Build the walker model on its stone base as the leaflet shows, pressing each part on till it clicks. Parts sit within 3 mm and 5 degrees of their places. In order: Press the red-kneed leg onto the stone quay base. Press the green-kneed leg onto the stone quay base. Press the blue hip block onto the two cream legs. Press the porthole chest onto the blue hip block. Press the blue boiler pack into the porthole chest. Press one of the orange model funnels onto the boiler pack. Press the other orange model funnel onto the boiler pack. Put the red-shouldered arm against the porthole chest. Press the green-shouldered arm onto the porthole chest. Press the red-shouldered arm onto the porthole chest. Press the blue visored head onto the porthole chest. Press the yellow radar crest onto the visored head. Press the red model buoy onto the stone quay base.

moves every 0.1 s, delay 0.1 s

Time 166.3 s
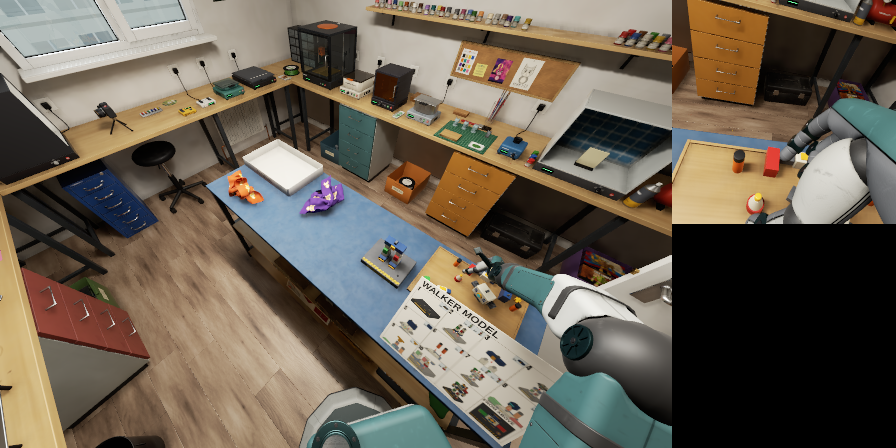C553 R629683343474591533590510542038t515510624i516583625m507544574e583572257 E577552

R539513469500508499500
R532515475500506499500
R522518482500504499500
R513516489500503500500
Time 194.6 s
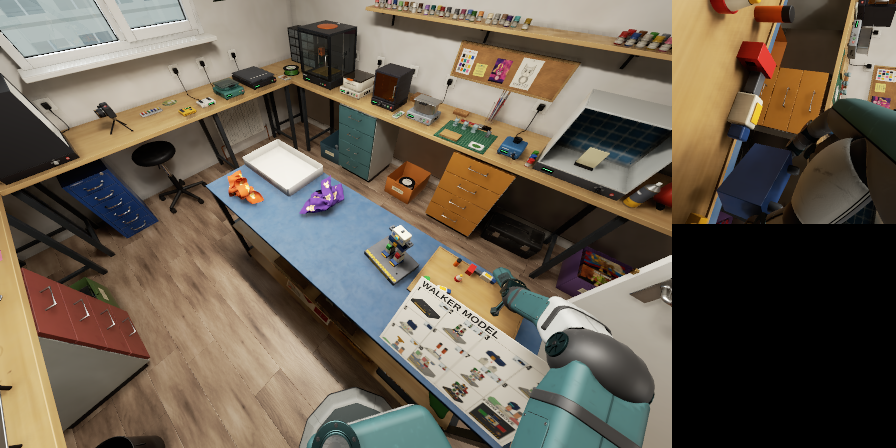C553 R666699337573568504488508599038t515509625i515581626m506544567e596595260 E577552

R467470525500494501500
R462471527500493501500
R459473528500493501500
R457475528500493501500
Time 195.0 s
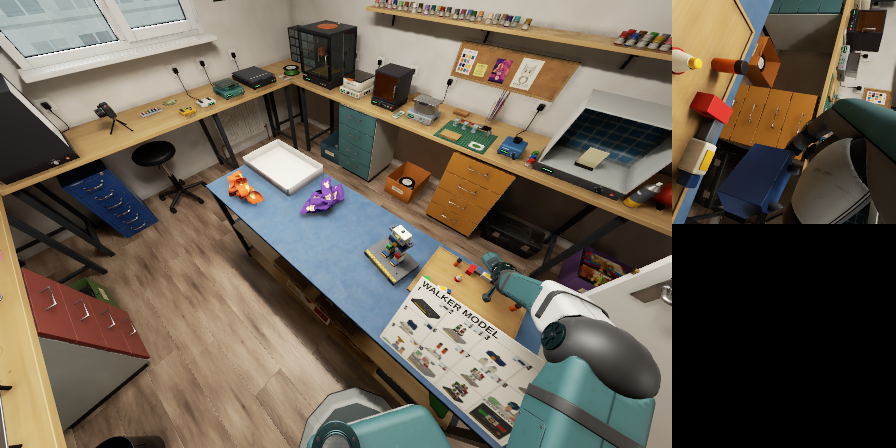C553 R652687348572569510479507597038t515509625i515581626m506544567e589586262 E577552

R455477527500493501500
R453478526500492501500
R452479525500492501500
R451479524500492501500
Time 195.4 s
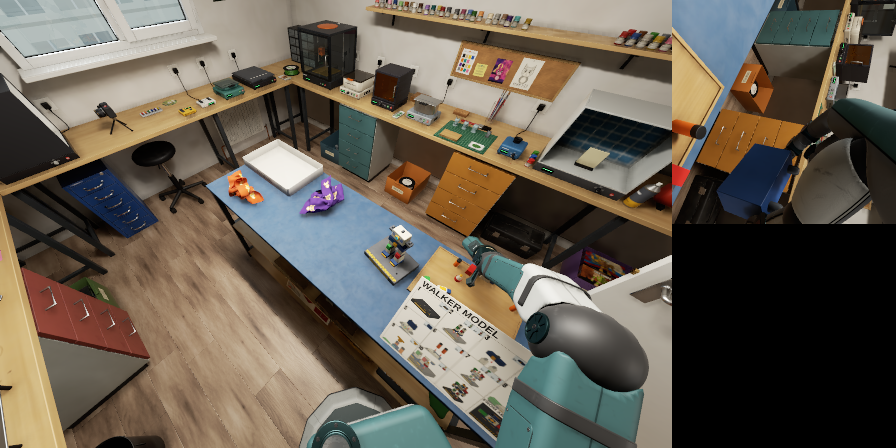C553 R633677359570569518468507595038t515509625i515581626m506544567e579579264 E577552

R450481523500492501500
R450481521500492501500
R449482520500492501500
R448482519500492501500
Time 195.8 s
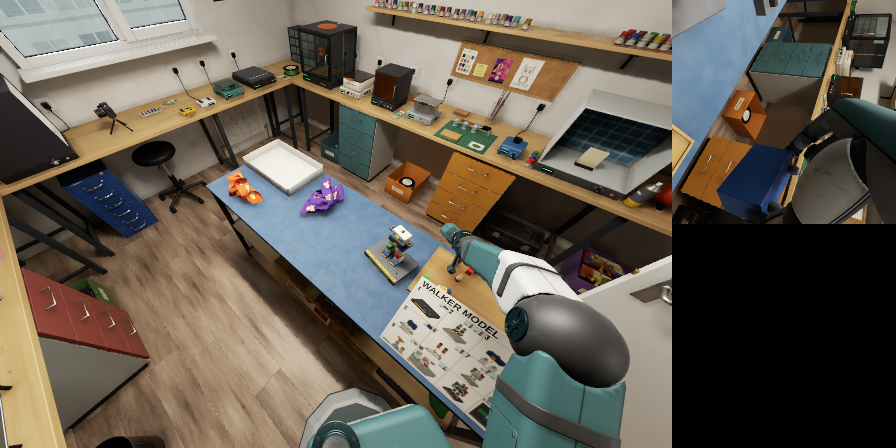C553 R613669368566570526458507590038t515509625i515581626m506544567e570573265 E577552

R448483517500492501500
R449484515500493501500
R453487513500493501500
R460490512500494501500
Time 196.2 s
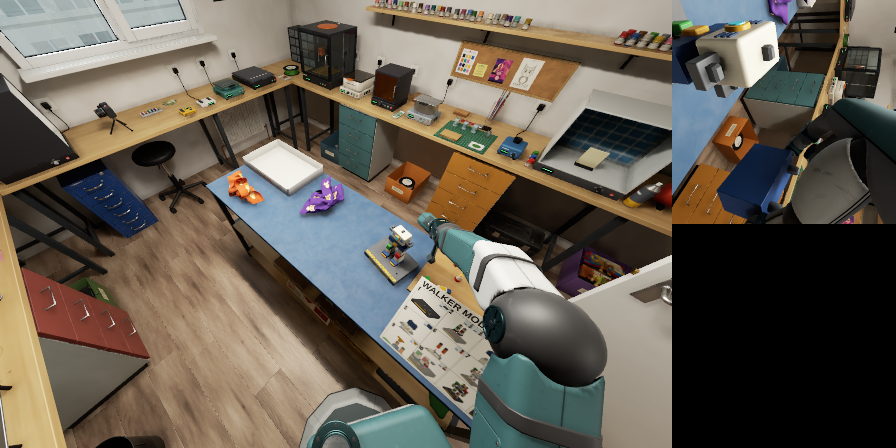C553 R592663375562571533448506585038t515509625i515581626m506544567e561570266 E577552

R476494508
hold
R498500500
hold
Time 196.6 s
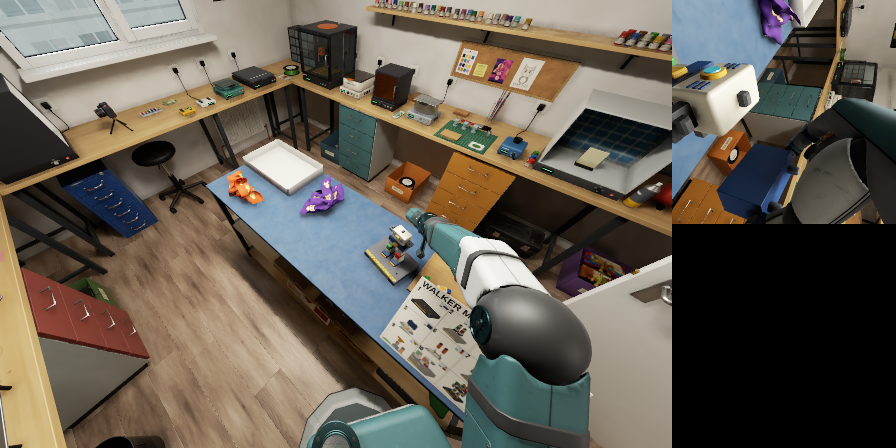C553 R584661378560572535444506583038t515509625i515581626m506544567e557569266 E577552

hold
hold
R492499503499498500500
R483500506498497500500
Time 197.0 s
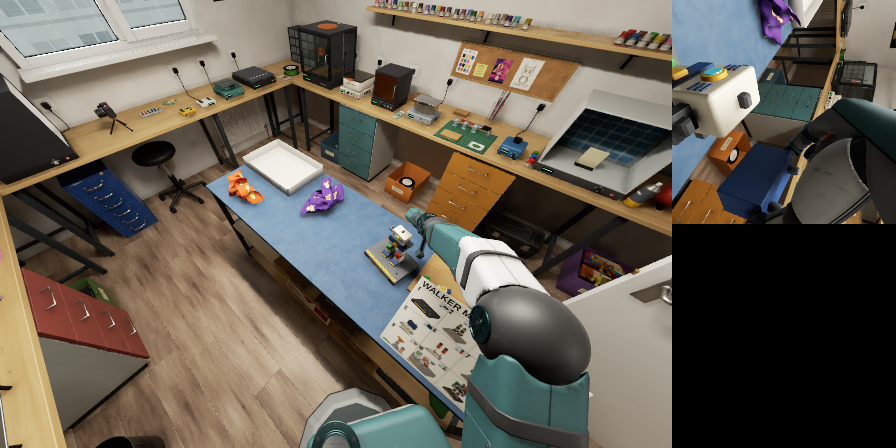C553 R583661378560572535444506583038t515509625i515581626m506544567e557569266 E577552

R479506507498497500500
R481513504499497500500
R486517501t501505500
R492516499500499500500
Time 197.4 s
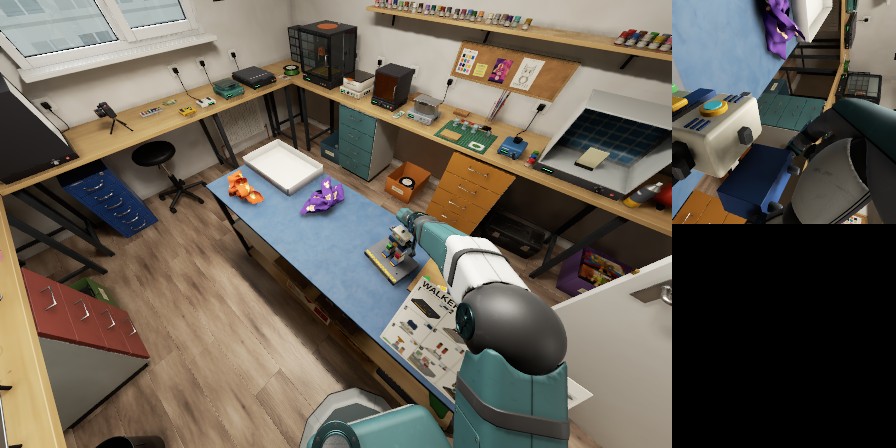C553 R575664380559572537440508580038t515509625i515581626m506544567e554571268 E577552

R496510498
hold
hold
hold
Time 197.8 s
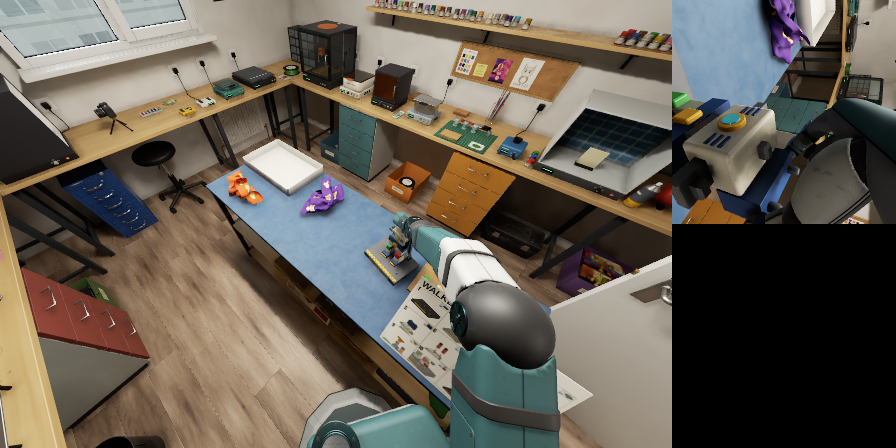C553 R574668380558573537440508580038t516509625i515580626m506544567e553573269 E577552

R499503500
R499505500
R499506499500500500500
R500504499
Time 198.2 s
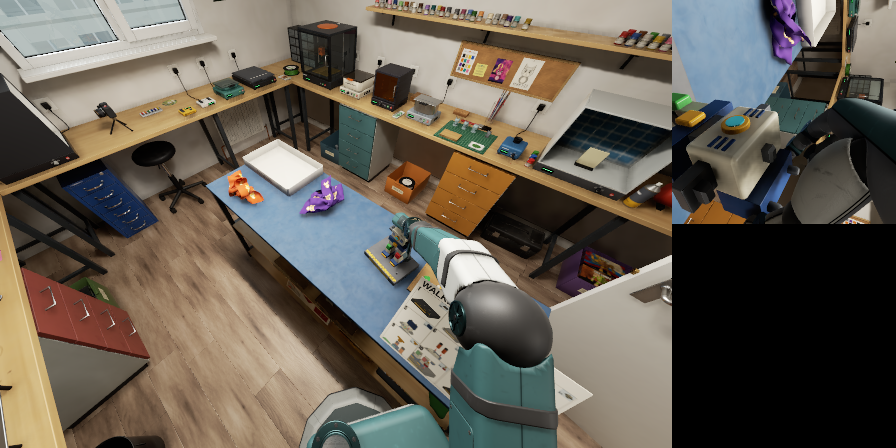C553 R573669380558573537440508580038t516509625i515580626m506544567e553573269 E577552

R500503499
R500502500
R500502500
R500502500
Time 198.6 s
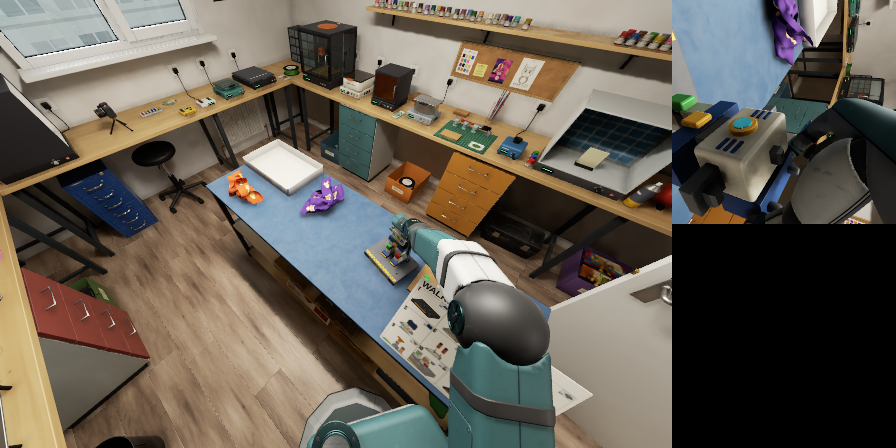C553 R573671380558573537440508579038t516509625i515580626m506544567e553574270 E577552

R500502500
R500503499
hold
hold
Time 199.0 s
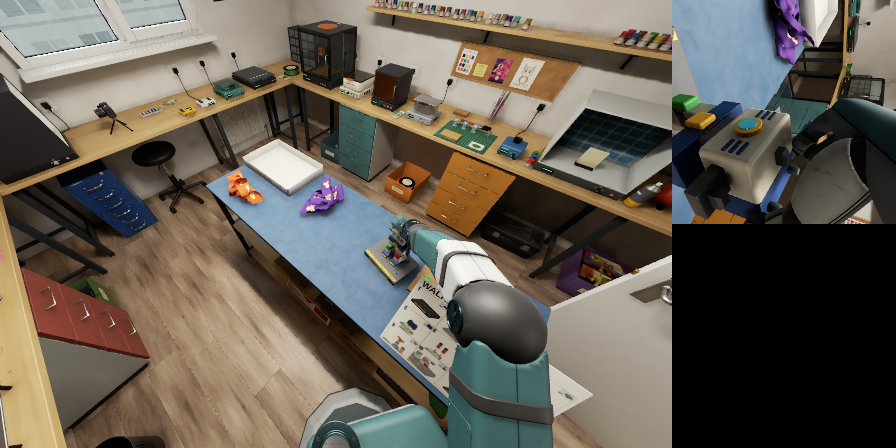C553 R573672380558573537440508579038t516509625i515580626m506544567e553575270 E577552

hold
R499500500500499498500
R499501500500497497500
hold
hold
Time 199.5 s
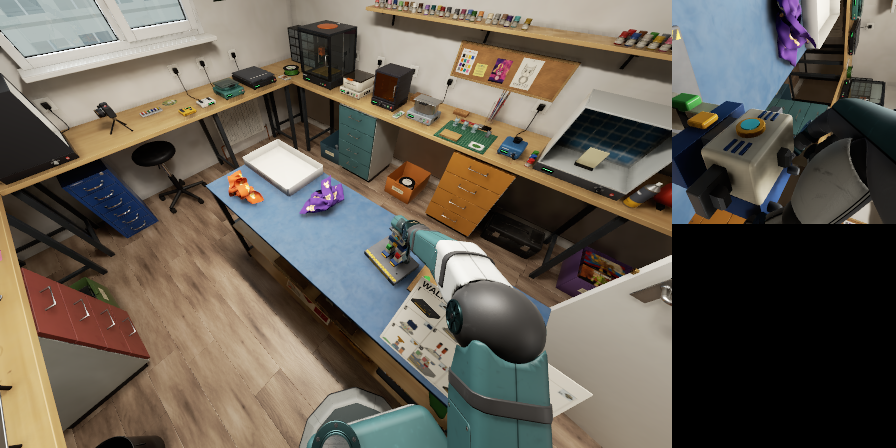C553 R573672380559571538439509578038t516509625i515580626m506544567e553575270 E577552

hold
Rt500503500i500497500
Rt500499500i500499500
Rt500498500i500502500
Rt500496500i500504500
Rt500490500i500513500m500500502
Rm500500505
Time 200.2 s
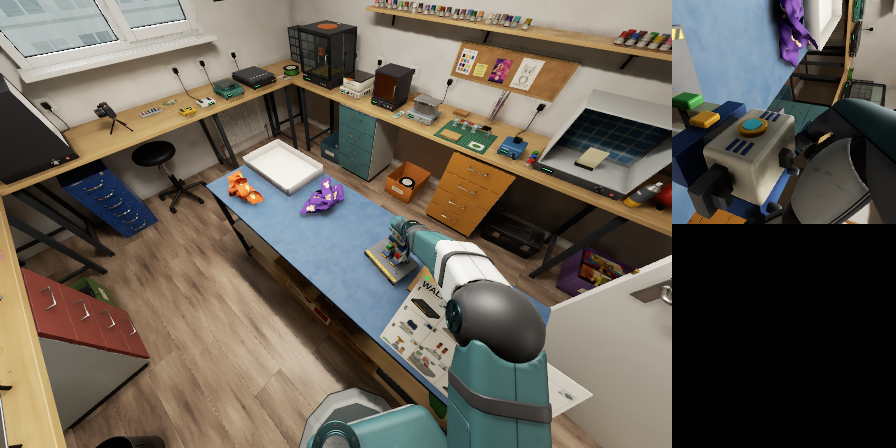C553 R573672380559571538438509578041t516507625i515582626m506544567e553575270 E577552

Rt500496500m500500506
Ri500502500m500500505
hold
Rm500500502
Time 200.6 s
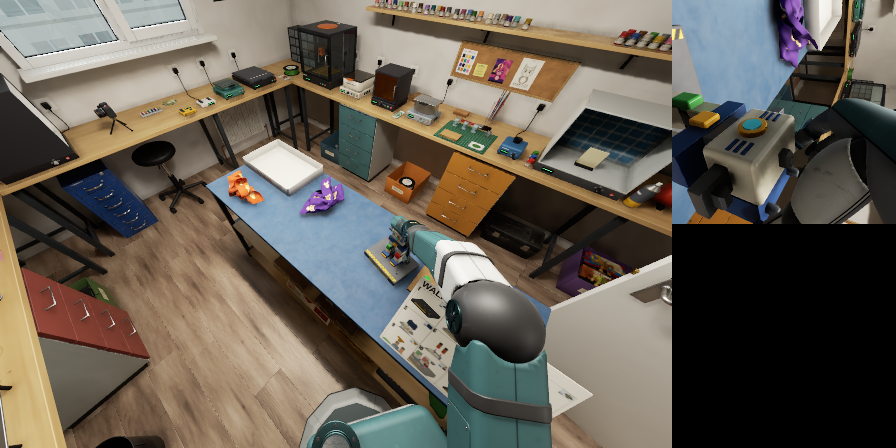C553 R573672380559571538438509578054t516500625i515594626m506543573e553575270 E577552

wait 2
R498491498500502503500
R496483497499505506500
R497480498498510512500
R500484500497515517500
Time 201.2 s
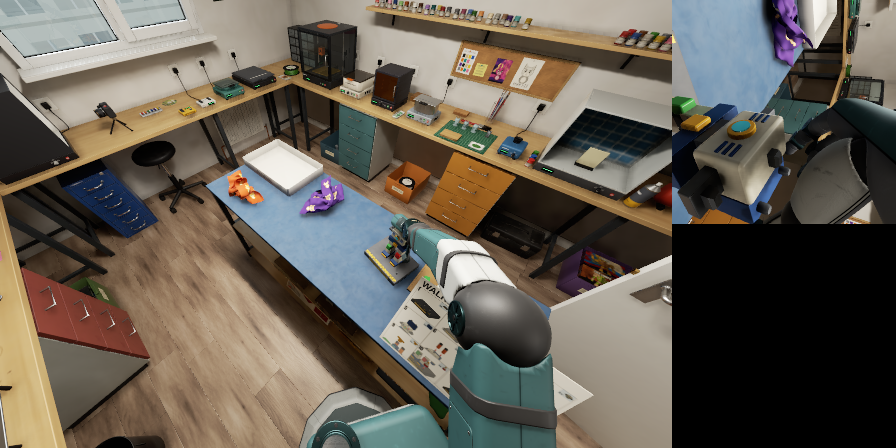C553 R572669379557574536440507580054t515500625i515594626m506543574e553573269 E577552

R502486502496518520500
R503489502496520521500t500504500i500497500
R504490502497521521500
R505492502497522520500
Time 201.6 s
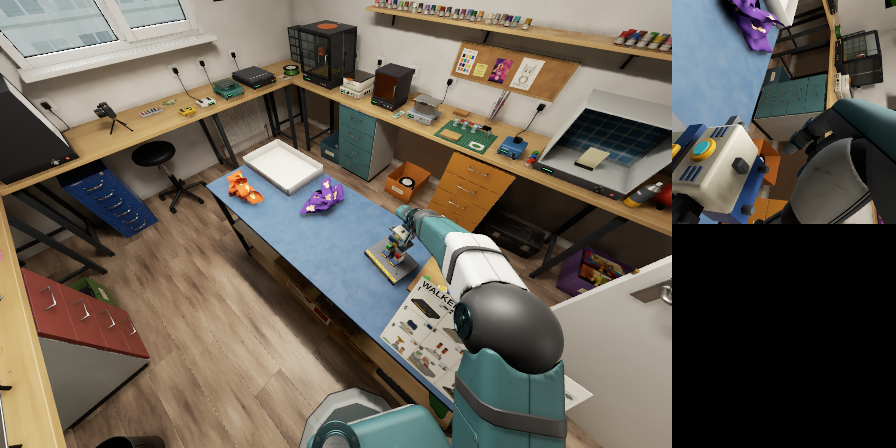C553 R572664379542589520461498592053t516501625i515593626m506543574e554571268 E577552

R505493502496522520500t500504500i500497500
R505494502496522519500i500497500
R505496502497521517500t500504500
R505500501498518514500t500504500i500497500
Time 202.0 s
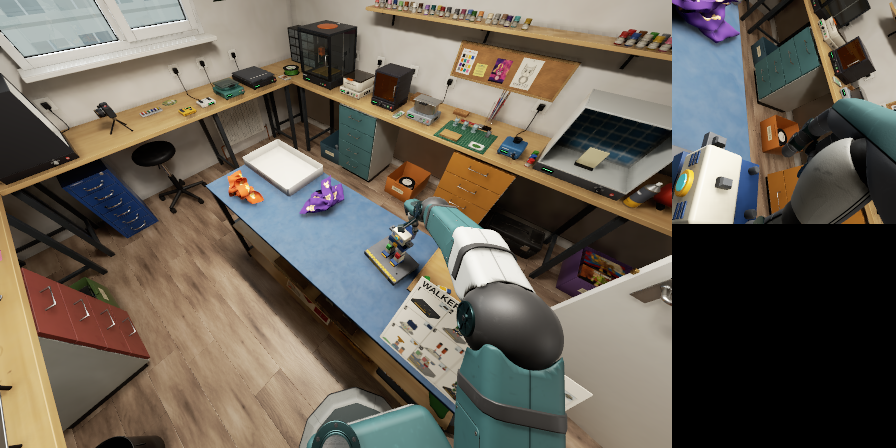C553 R573661379519598505493497600046t516505625i515589626m506543574e556573269 E577552

R504505501498514511500i500497500
R503508501499510508500t500503500i500497500
R502507500499505504500t500503500i500497500
R501503499500502501500i500497500
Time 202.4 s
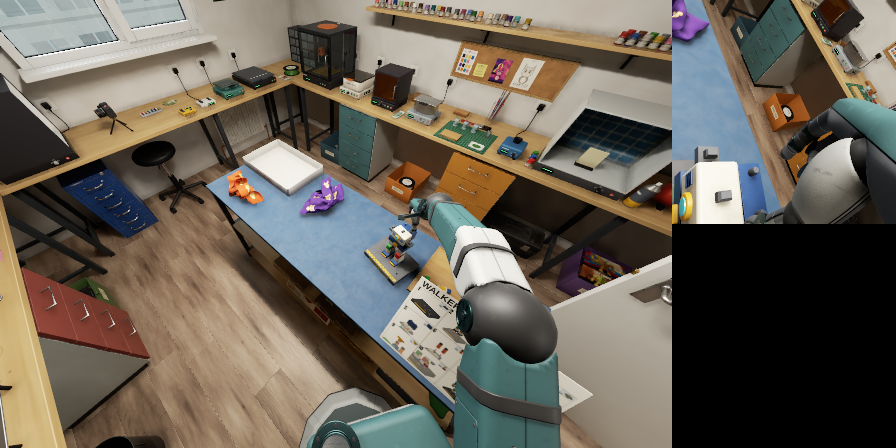C553 R574663380502600499515500599041t516509625i515586626m506543574e557577271 E577552

Rt500503500i500497500
Rt500503500i500496500
Rt500503500i500496500
Rt500503500i500496500
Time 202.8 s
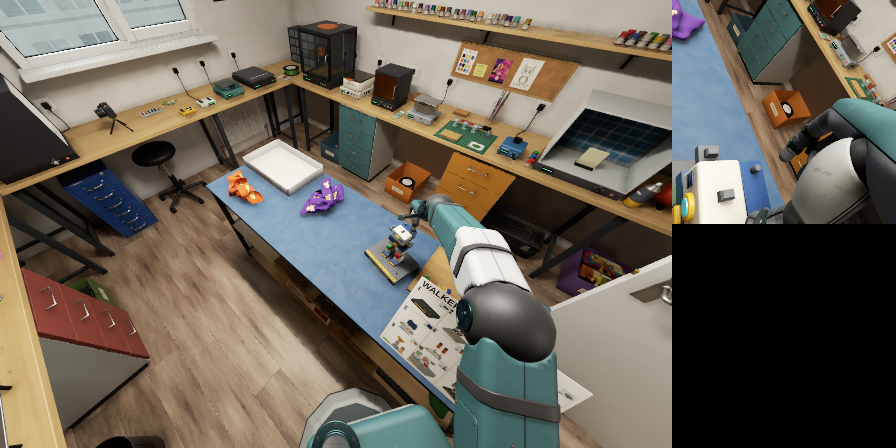C553 R574664380501600499517500599034t516513625i516581626m506543574e558577271 E577552

Rt500503500i500495500
Rt500504500i500495500
Rt500504500i500494500
Rt500504500i500494500
Rt500504500i500494500
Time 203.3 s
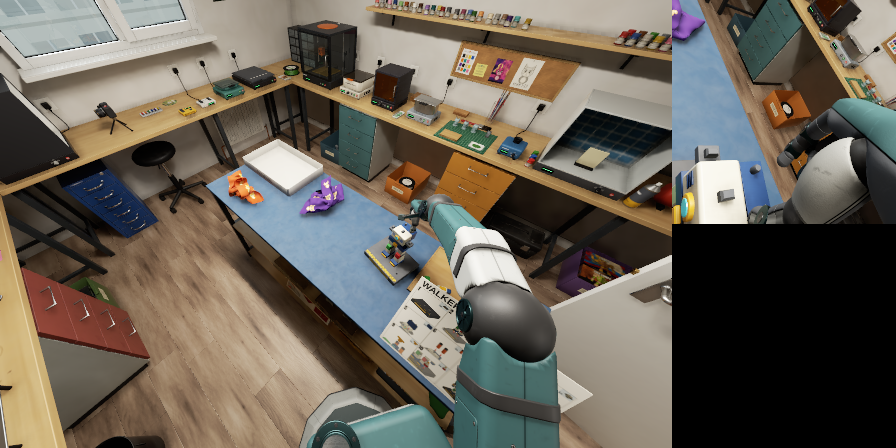C553 R574664380501600499516500599027t515517625i516575626m506543574e558577271 E577552

Rt500504500i500494500
Rt500505500i500493500
Rt500505500i500493500
Rt500505500i500493500
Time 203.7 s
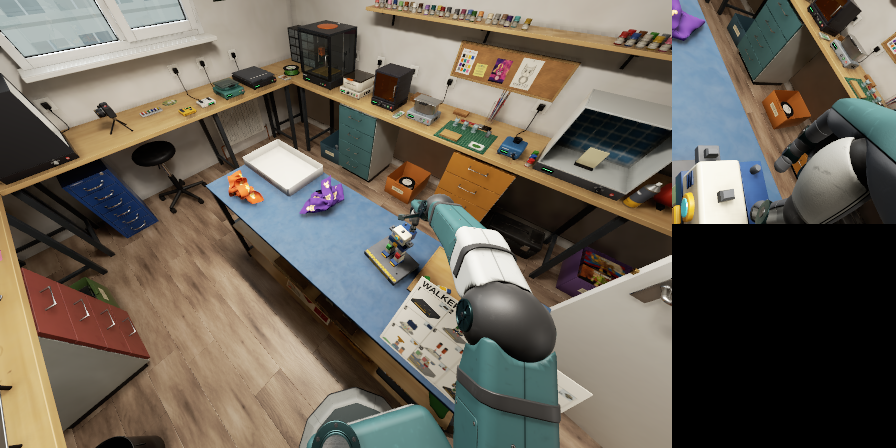C553 R574664380501600499516500599019t516521625i516568626m506543574e558577271 E577552

Rt499505500i500493500
Rt499505500i500493500
Rt500506500i501493500
Rt500506500i501493500
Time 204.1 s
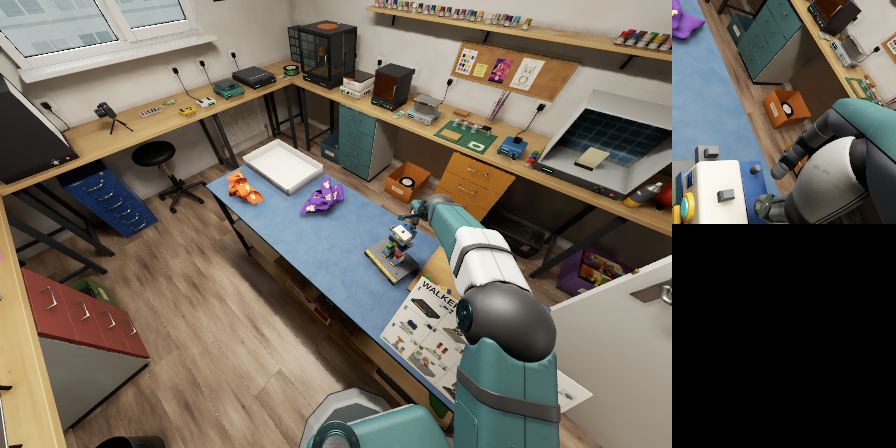C553 R574664380501600499516500599009t515527625i516559626m506543574e558577271 E577552

Rt500506500i501493499
Rt500506500
Rt500506499
Rt500506500
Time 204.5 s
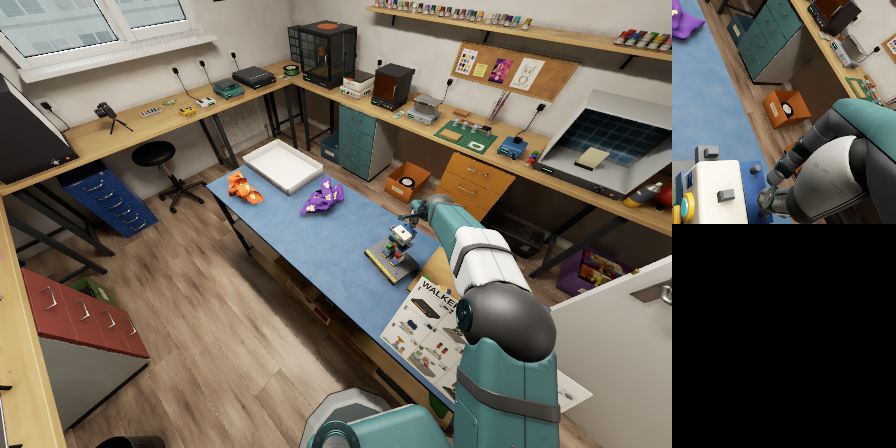C553 R574664380501600499516500599000t515534625i517552626m506543574e558577271 E577552

Rt500506500
hold
Rt500503499i500497499
R500504500t500505498i501495498m500500498
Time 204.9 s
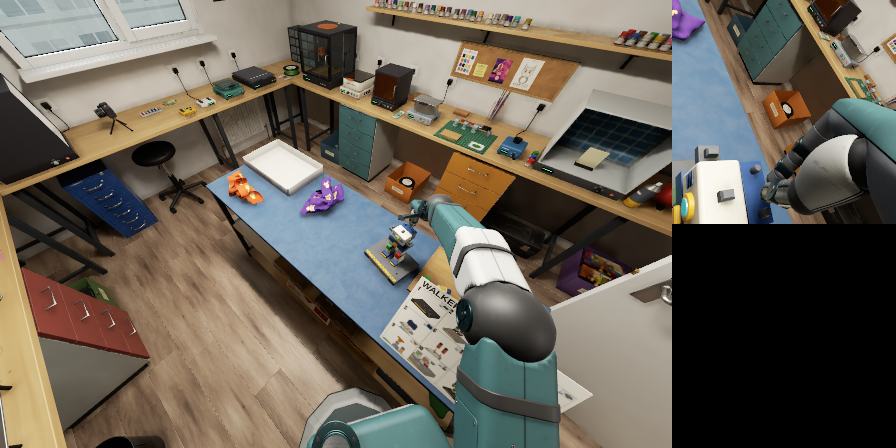C553 R574664380501600499516500599000t515539625i517552626m506543574e558577271 E577552

R500509500m500500497
R500512500m500500497
R500511500m500500497
R500510499m500500497
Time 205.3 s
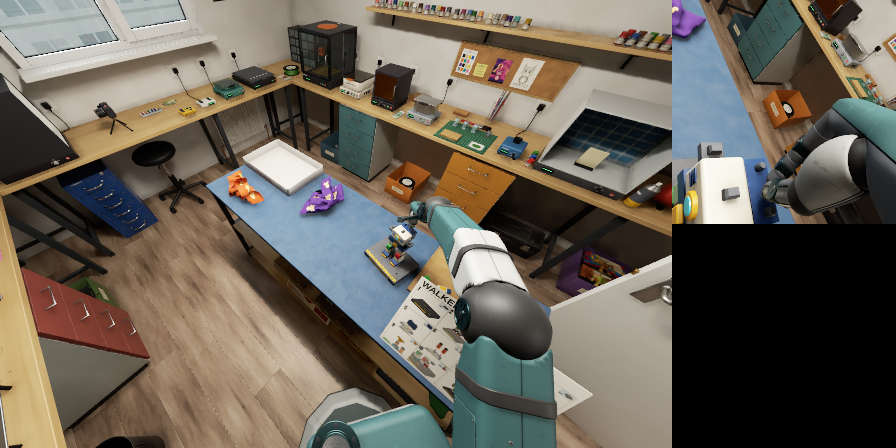C553 R574667380501600499516500599000t515540624i517551625m506544572e558578271 E577552

R500509499
R500510499i501495499
R500514500t501510496i501489496m500500499
R500517500t502516494i503483493m500500497
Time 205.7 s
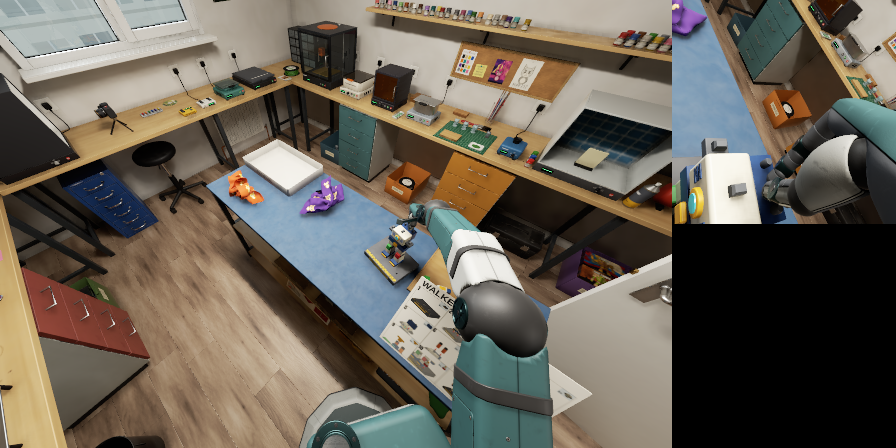C553 R574669380501600500517500599000t515541624i517551625m506544569e558580273 E577552

R500518500
Rm500500497
Rm500500497
hold
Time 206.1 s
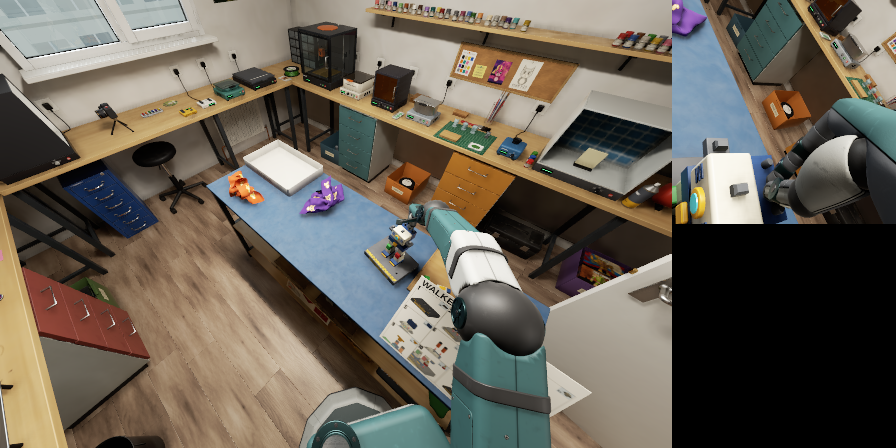C553 R574669381501600501517499599000t514541624i517550625m506544566e558580274 E577552

Rm500501498
hold
Rm500501499
hold
R500512500
R500504500
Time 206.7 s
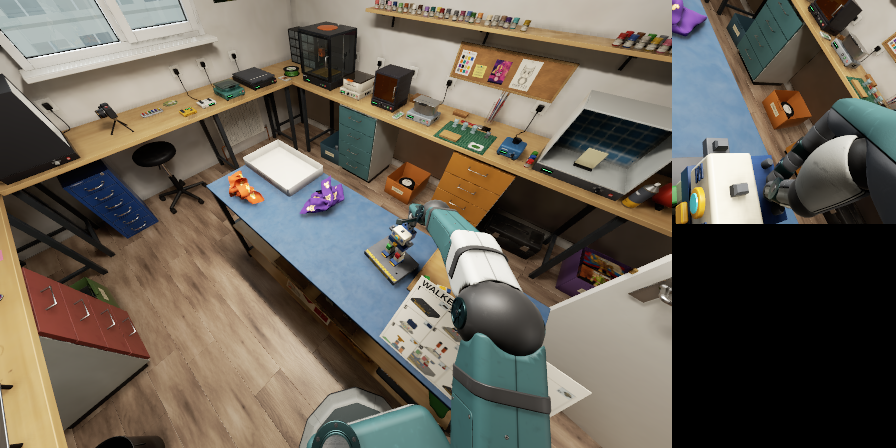C553 R574669381501600500517499599000t514541624i517550625m506545563e558580274 E577552

R501495500
R501487500
R500485500
R500492499
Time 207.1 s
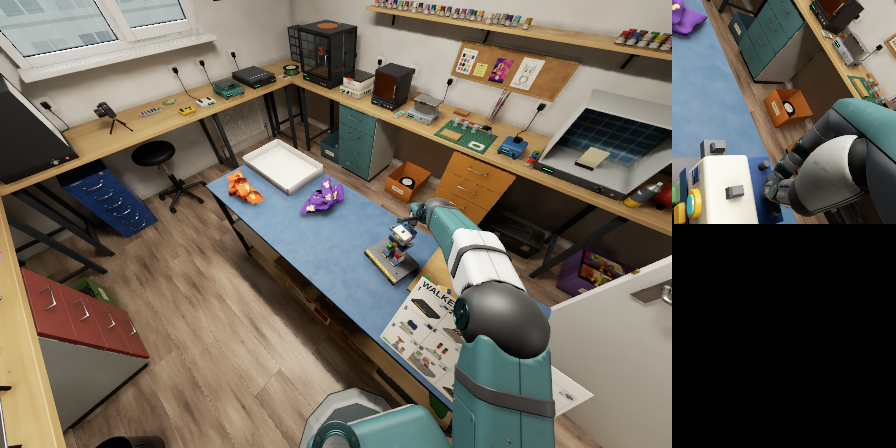C553 R574666380501600499516500599000t514541624i517550625m506545563e558578271 E577552

hold
hold
R510494498500499498500
R521490496501497495500
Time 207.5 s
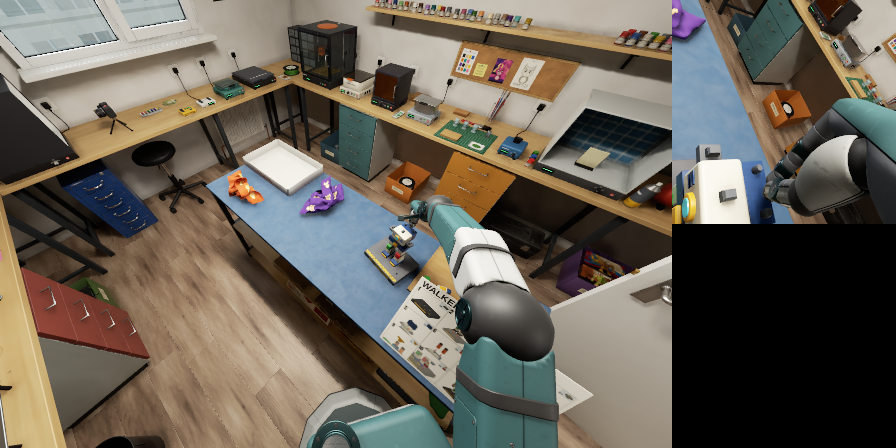C553 R574665380501600499516500599000t514541624i517550625m506545563e558577271 E577552

R535494494502493491500t502512495i502488495m500501499
R546504491502490486500t502507497i502493497m500501498
R552513488501488483500t501500498i501500499m500500501
R553519486501488482500t501490500i500512501m500498507
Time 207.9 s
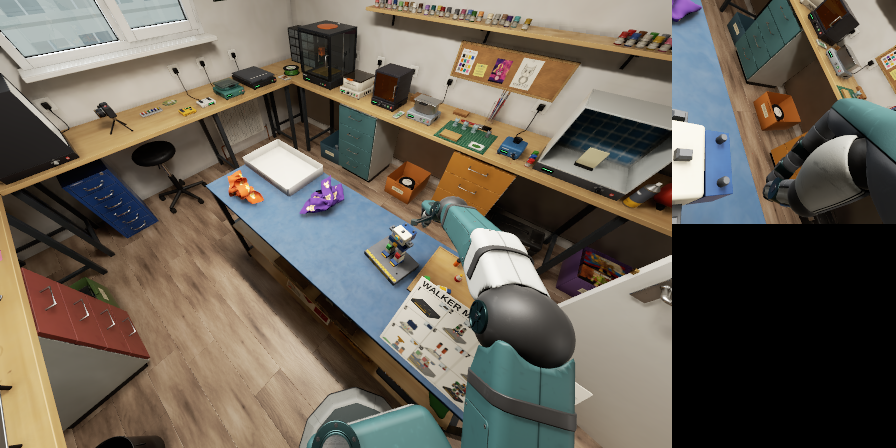C553 R588663378514599502507497600000t514541624i517550625m506546562e562576269 E577552

R552525485501489482500t500483500i498520501m500499508
R551531484500490483500t500483501i498519501m500499510
R548536483500491484500t500489501i498512500
R543540484499492485500m500499504
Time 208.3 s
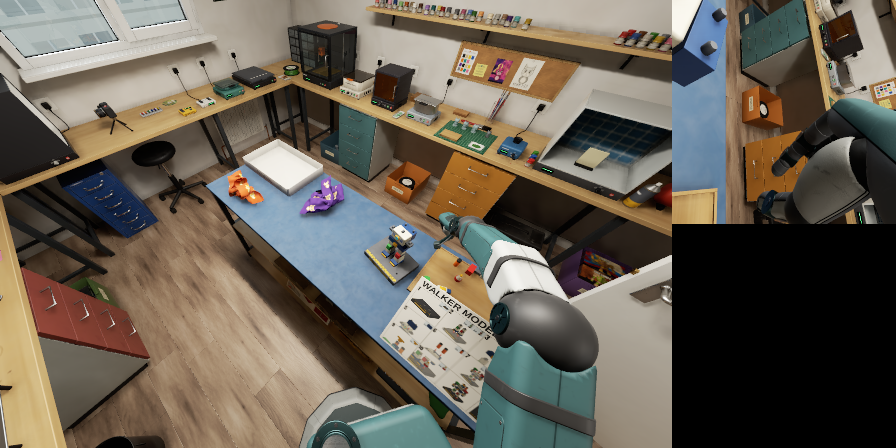C553 R610673372538592507490496599014t515527624i516567626m506544570e570579269 E577552

R535543486499494488500t500499500m500500502
R528543489500496491500t500501500
R520539493500499495500
R513532496
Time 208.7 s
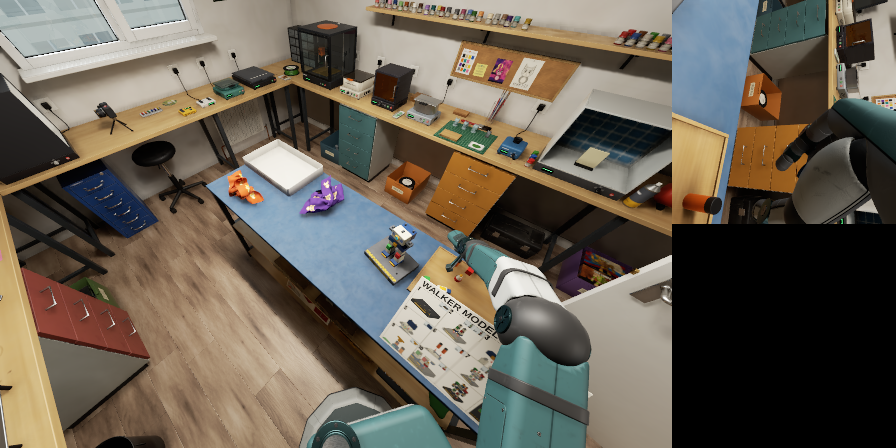C553 R625690367553584510481500598020t515523624i515571626m506544574e577589270 E577552

R506519498
hold
hold
hold
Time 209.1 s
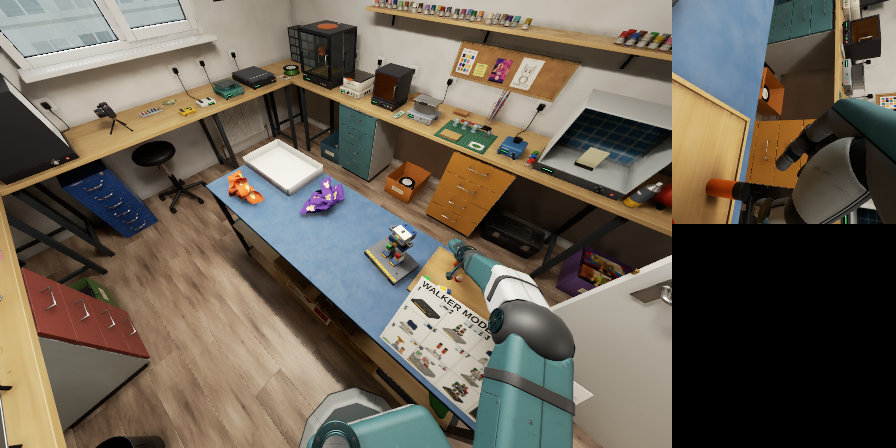C553 R629699366554584510481501598019t515523624i515571626m506544574e579596271 E577552

hold
R504510501500500500500
R507520501500501500500
R509527501
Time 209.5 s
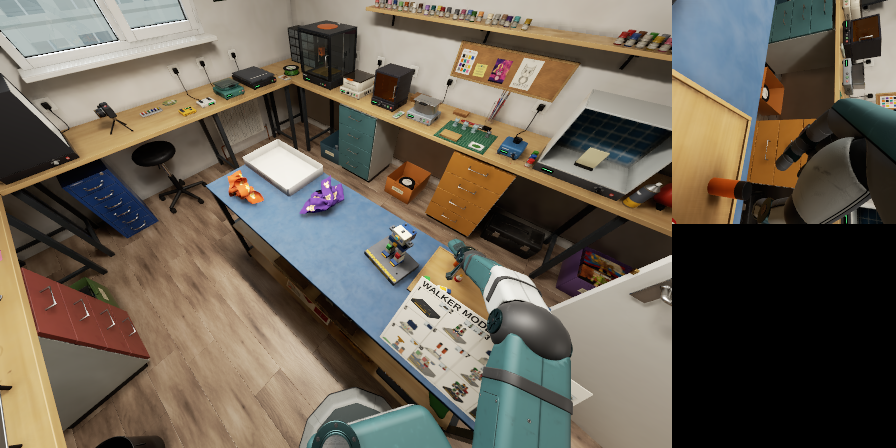C553 R630701366554584509482501598019t515523624i515571626m506544574e580598272 E577552

R509526502
R507523501
R505517501501501500500
R503509501
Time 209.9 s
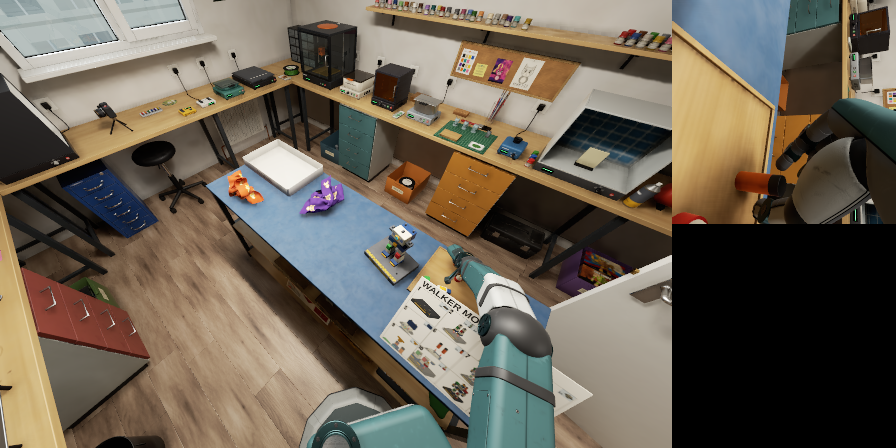C553 R633711367554583509483501599019t515523624i515571626m506544574e582609273 E577552

R501503500
hold
hold
Rt500505500i500495500
hold
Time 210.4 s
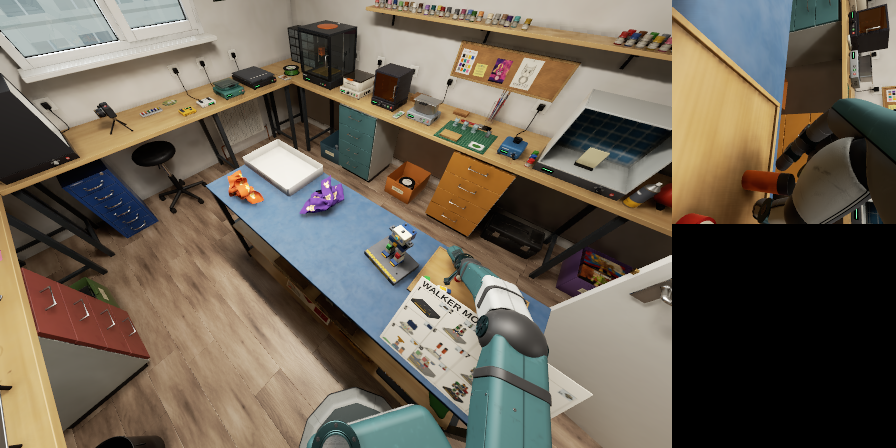C553 R634713367554583509484500599019t515523624i515571626m506544574e582611273 E577552

Rt500505500i500495500
Rt500504500i500495500
Rt500504500i500495500
Rt500504500i500495500
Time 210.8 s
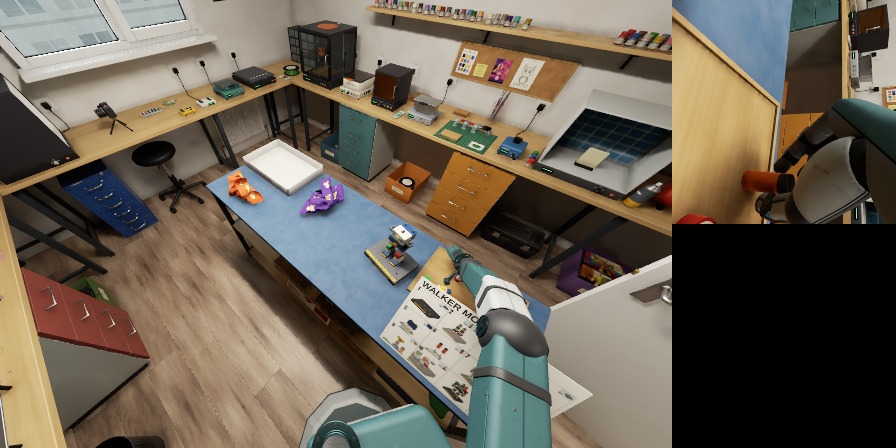C553 R634713367554583509484500599011t515529624i515566626m506544574e582611273 E577552

Rt500504500i500495500
Rt500504500i501494500
Rt500500499i500498499m500500499
hold
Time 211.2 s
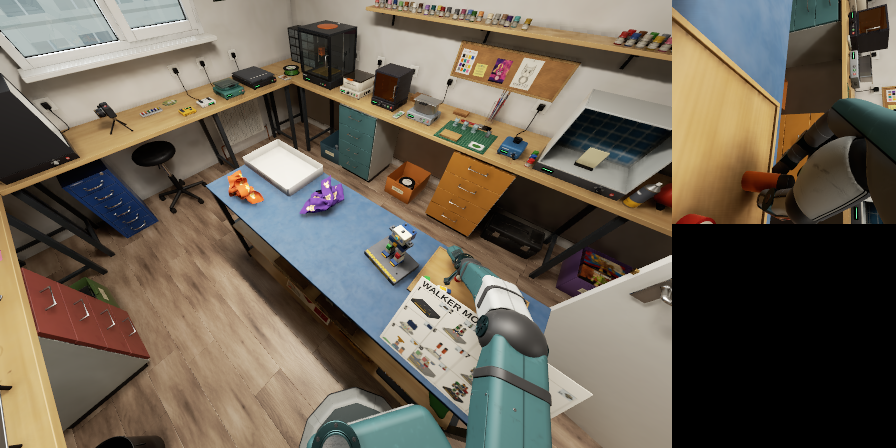C553 R634713367554583509484500599006t515532625i515562626m506544574e582611273 E577552

Rm500500498
Rt500501500
Ri500498500
hold
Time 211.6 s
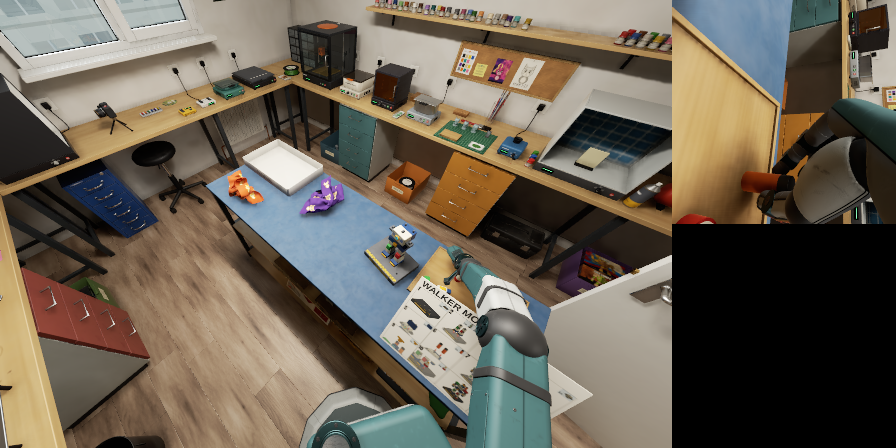C553 R634713367554583509484500599007t515531624i515561625m506544573e582611273 E577552

hold
Rt501504499i501497499
R500499500t501506498i501495498m500500498
R500497500m500500497
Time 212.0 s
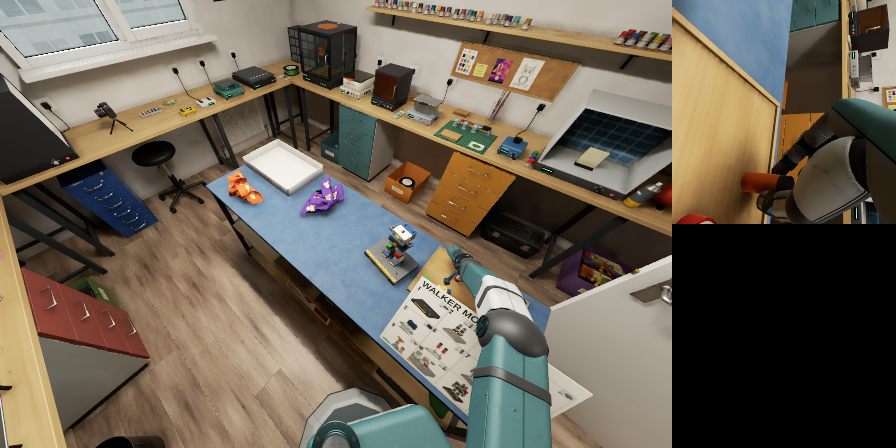C553 R634713367554583509484500599007t515531624i515561626m506544573e582611273 E577552

R500494500t500506499i500495499m500500497
R500489500m500500497
R500486500m500500497
R500485499i501494498m500500497
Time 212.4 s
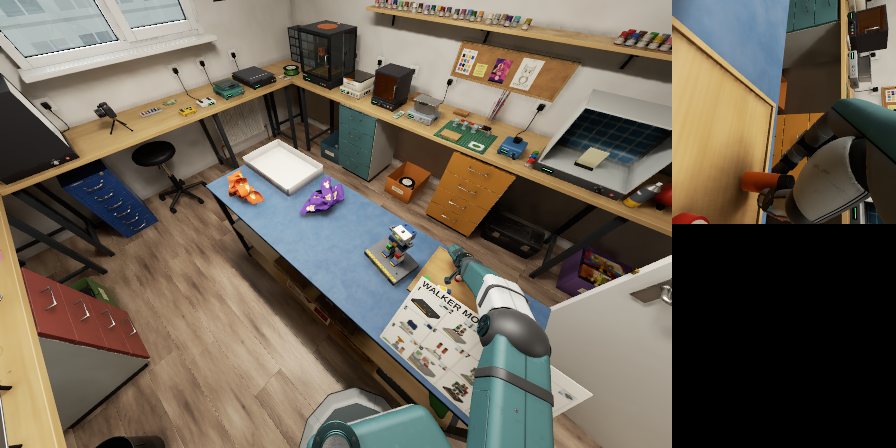C553 R634710367554583509484500599005t515532624i515561626m506544569e582609273 E577552

R500487499
R500491500
hold
hold
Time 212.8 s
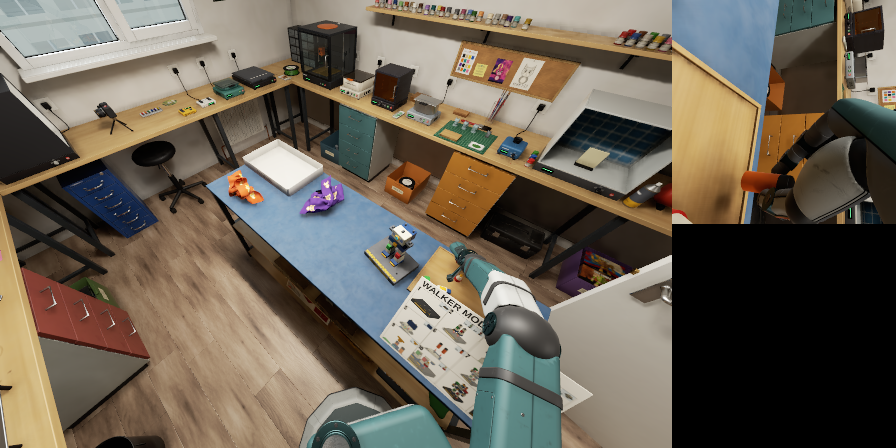C553 R634705367554583509484500599005t515532624i516560625m507544567e582605272 E577552

hold
R498489501500499500500
R494477502
R486466506500498500500
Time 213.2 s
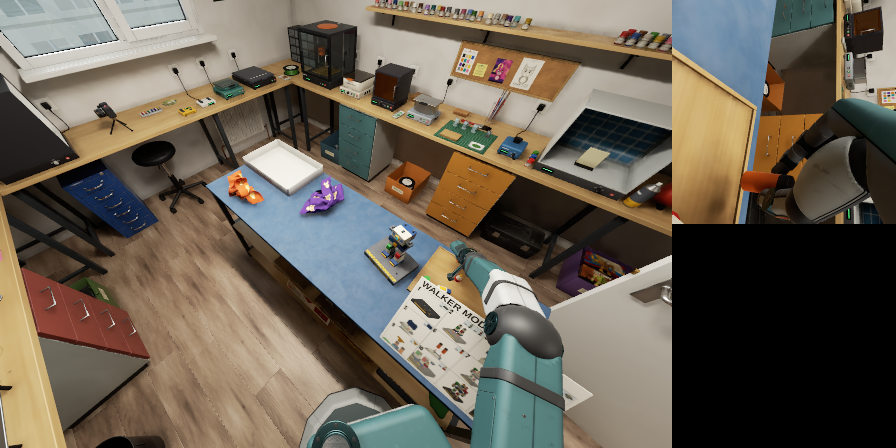C553 R633702367555583509483500599005t515532624i516560625m507544567e581604272 E577552

R478462509499496500500
R471459512499495500500
R465460513499494500500
R461461514500494500500
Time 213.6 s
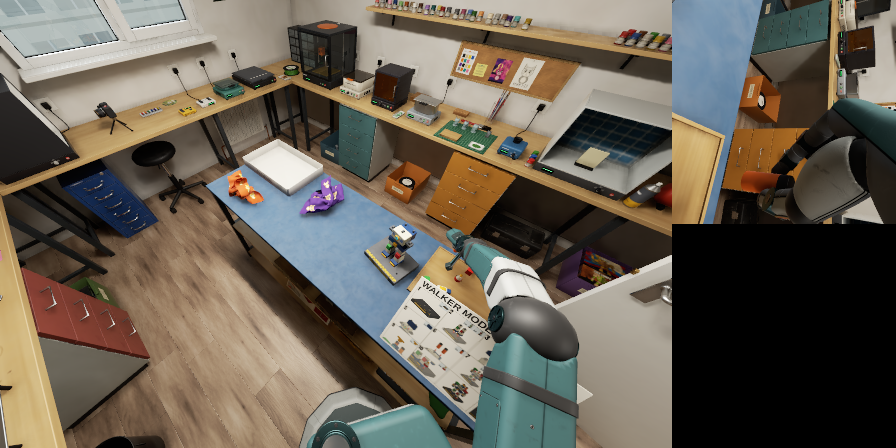C553 R623687371554583512477501597005t515532624i516560625m507544567e577592271 E577552

R458464514500493500500
R456466514499493500500
R454467513499493500500
R452469512500492500500
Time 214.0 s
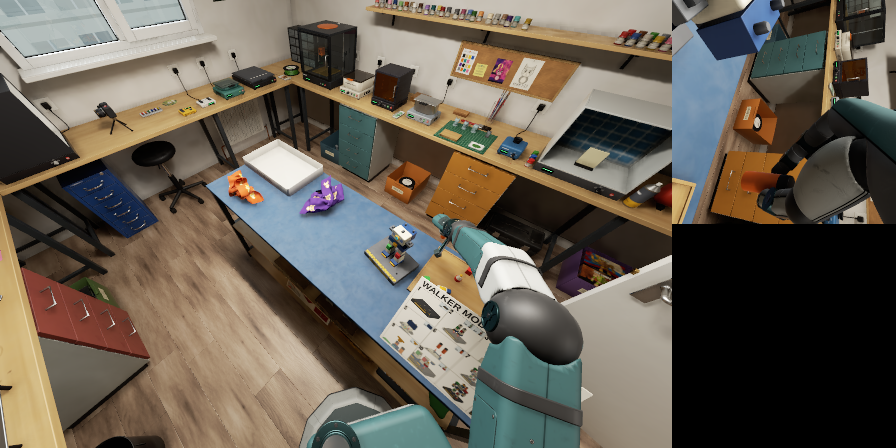C553 R606672377553583517468501595005t515532624i516560625m507544567e568581270 E577552

R451471511500492500500
R451474510499492500500
R453478508499493500500
R457483507500494500500
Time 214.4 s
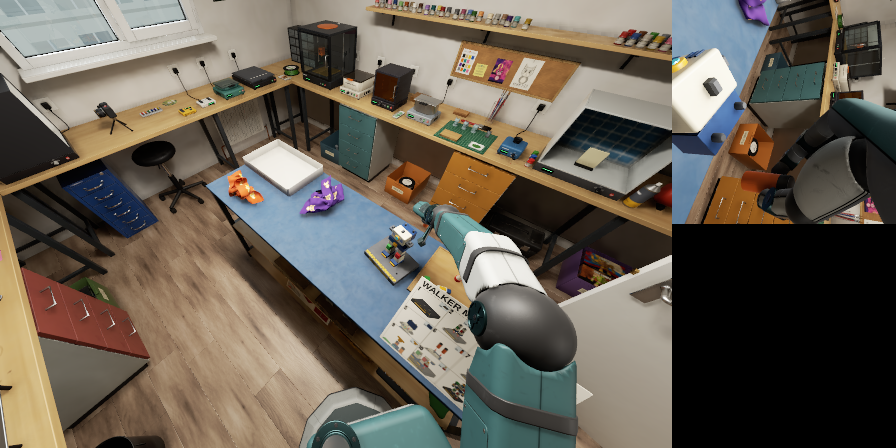C553 R586660382551583522457502590005t515532624i516560625m507544567e560574269 E577552

R463490505500494500500
R472499503500496500500
R481507502500497500500
R491507501
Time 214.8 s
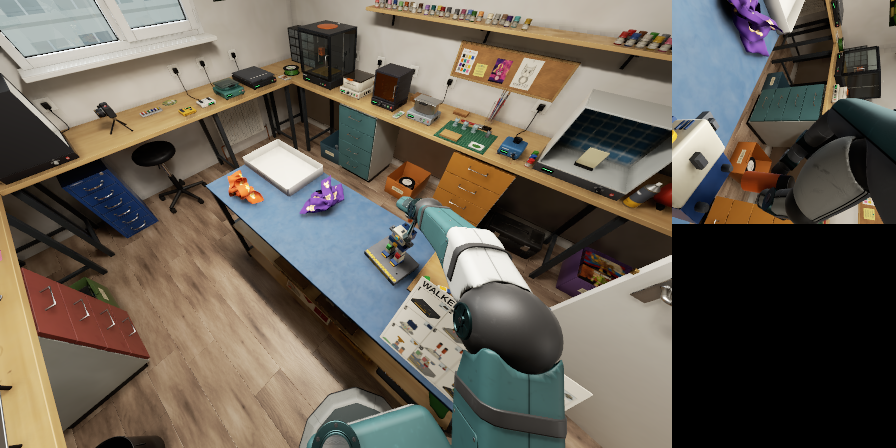C553 R572657384549583526451502587005t515532624i516560625m507544567e553571268 E577552

hold
hold
hold
hold
R500503499500501501500
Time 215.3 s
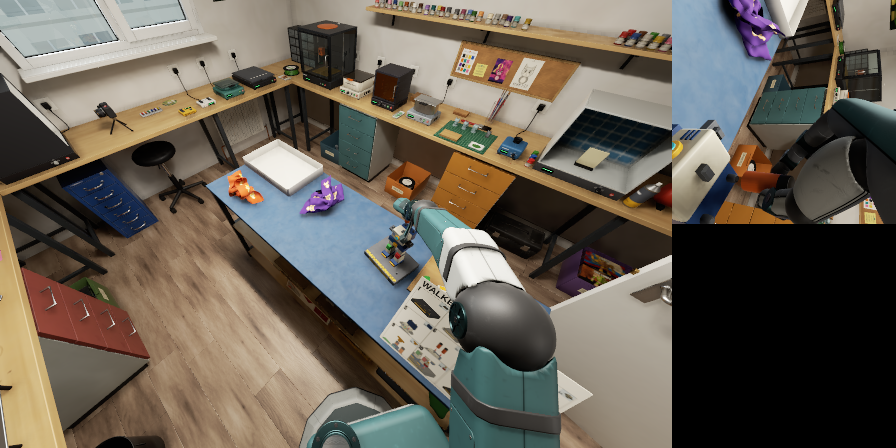C553 R571659384549583526450502586005t515532624i516560625m507544567e553572269 E577552

R499506498
R500506498
R500504499
R500503500
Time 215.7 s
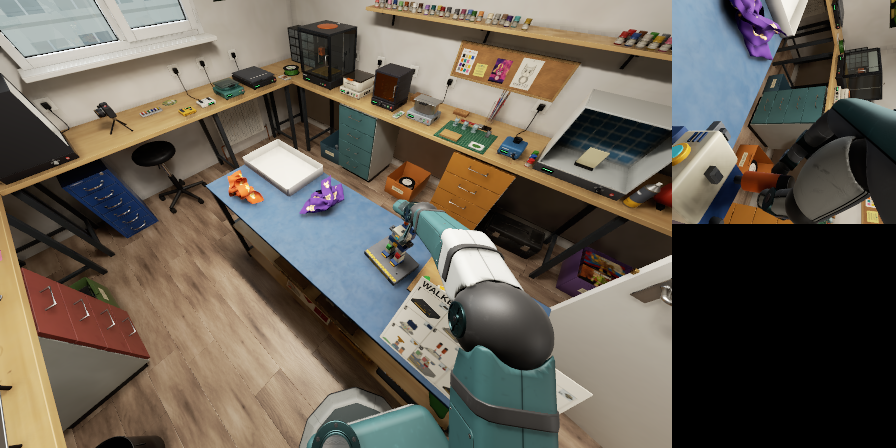C553 R570661383549583526451502587005t515532624i516560625m507544567e553572269 E577552

R500502500
R500502500
R500502499
R500503499
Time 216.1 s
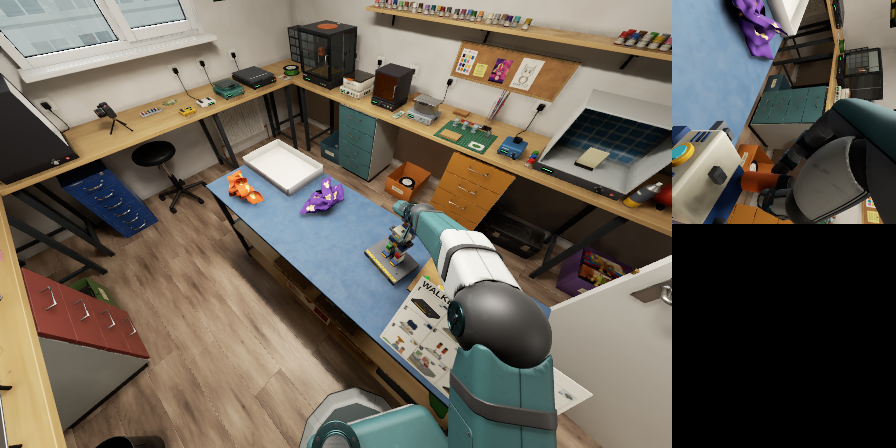C553 R570662383549583526450502587005t515532624i516560625m507544567e553573269 E577552

R500503500
hold
hold
R500500499
